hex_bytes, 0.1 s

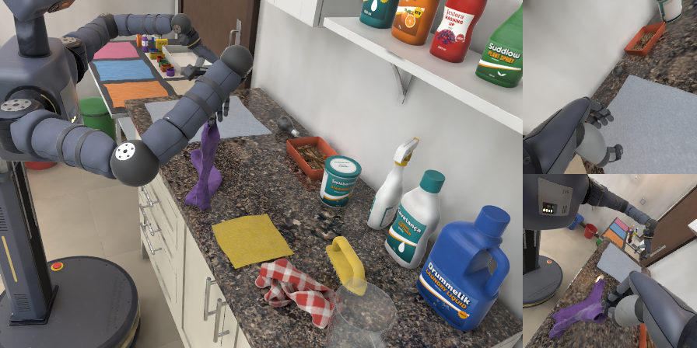R -70 525 1000, 0 100 0, -41 0 91, 0, tips 14 40 124, 21 50 125, 4 49 126, -13 47 122, -28 49 109. L -126 642 1541, 0 100 0, -100 0 -6, 45, tips 15 -17 124, 21 -76 125, 4 -77 125, -13 -77 122, -28 -78 109. Base. Camera 1509, 7 56 82, 99 -12 0

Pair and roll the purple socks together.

7FF79C7C2800800800FFF800800800800800800800800800800800800800800800800800800800800800897800800800800800800800800800800800800800800800800800800
